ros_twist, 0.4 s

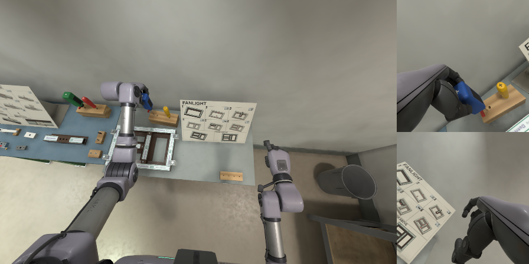R 402 -293 296, 61 -6 -79, 79 14 60, 31, tips 15 14 110, 24 78 111, 5 43 74, -11 40 66, -27 38 60. L 640 328 281, -1 -2 -100, -99 10 1, 36, tips 14 -22 125, 23 -72 125, 5 -72 126, -12 -66 122, -32 -67 109. Base. Camera 216 4 944, 36 3 -93, 8 -100 0

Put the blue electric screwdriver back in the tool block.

right_twist: {linear: {x: 0.000, y: 0.000, z: 0.000}, angular: {x: 0.00, y: 0.00, z: 0.00}}
right_gripper: {position: 0.031}
right_thumb: {thumb_x: 0.000, thumb_y: 0.000, thumb_z: 0.000}
right_index: {index_x: 0.000, index_y: 0.000, index_z: 0.000}
right_middle: {middle_x: 0.000, middle_y: 0.000, middle_z: 0.000}
right_ring: {ring_x: 0.000, ring_y: 0.000, ring_z: 0.000}
right_little: {little_x: 0.000, little_y: 0.000, little_z: 0.000}
left_twist: {linear: {x: 0.025, y: -0.027, z: -0.012}, angular: {x: 0.00, y: 0.01, z: -0.01}}
left_gripper: {position: 0.020}
left_thumb: {thumb_x: 0.000, thumb_y: 0.000, thumb_z: 0.000}
left_index: {index_x: 0.000, index_y: 0.000, index_z: 0.000}
left_middle: {middle_x: 0.000, middle_y: 0.000, middle_z: 0.000}
left_ring: {ring_x: 0.000, ring_y: 0.000, ring_z: 0.000}
left_little: {little_x: 0.000, little_y: 0.000, little_z: 0.000}
cmd_vel: {linear: {x: 0.000, y: 0.000}, angular: {z: 0.000}}
